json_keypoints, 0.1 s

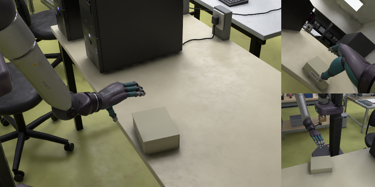R 229 492 159, -12 56 -82, -17 80 57, 96, tips 15 -13 123, 21 105 125, 4 106 125, -13 105 122, -28 103 103. Camera 1124 135 876, -74 34 -58, 44 90 -4
{"arm": {"points": [243.2, 425.1, 257.3, 238.6, 445.4, 125.6, 218.5, 538.6, 191.7], "thumb": [14.8, -12.5, 122.8], "index": [21.2, 104.7, 124.5], "middle": [3.8, 106.4, 125.5], "ring": [-12.6, 105.0, 121.8], "little": [-27.7, 102.8, 103.0]}}

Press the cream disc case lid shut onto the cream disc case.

{"arm": {"points": [242.3, 419.5, 281.5, 237.3, 439.6, 149.9, 217.0, 532.8, 215.9], "thumb": [15.6, -11.9, 122.7], "index": [21.1, 106.0, 124.0], "middle": [3.8, 107.1, 125.7], "ring": [-12.6, 106.5, 121.4], "little": [-27.7, 104.8, 102.0]}}
